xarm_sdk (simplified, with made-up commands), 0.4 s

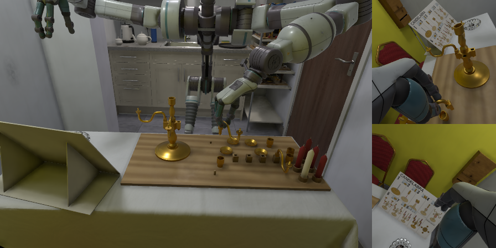R 604 -510 485, 0 0 -100, 100 0 0, 119, tips 21 -14 152, 30 130 154, 6 130 155. L 660 127 196, -8 -3 -100, -61 79 2, 3, tips 21 -47 153, 33 -70 154, 10 -70 154. Base. Camera 1419 96 565, -88 -14 -46, -16 99 1
right.set_servo_cartesian([604.4, -509.6, 485.3, -179.8, 0.0, 90.0])
right.set_gripper_position(850)
right.move_thumb(21.3, -13.6, 151.9)
right.move_index(30.0, 129.6, 153.6)
right.move_middle(5.7, 130.3, 154.5)
left.set_servo_cartesian([660.3, 127.1, 195.6, 178.6, -4.8, -142.3])
left.set_gripper_position(21)
left.move_thumb(21.3, -46.6, 152.8)
left.move_index(33.1, -69.8, 154.4)
left.move_middle(9.6, -70.0, 154.2)
base.move(0.0, 0.0, 0.0)

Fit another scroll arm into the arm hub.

right.set_servo_cartesian([604.3, -509.4, 486.1, -179.9, 0.0, 90.0])
left.set_servo_cartesian([645.2, 77.7, 220.2, 178.9, -4.2, -120.5])
left.set_gripper_position(0)
left.move_thumb(24.4, -72.7, 141.8)
left.move_index(30.6, -56.0, 148.9)
left.move_middle(8.0, -57.8, 147.8)
base.move(0.1, 0.1, 0.0)
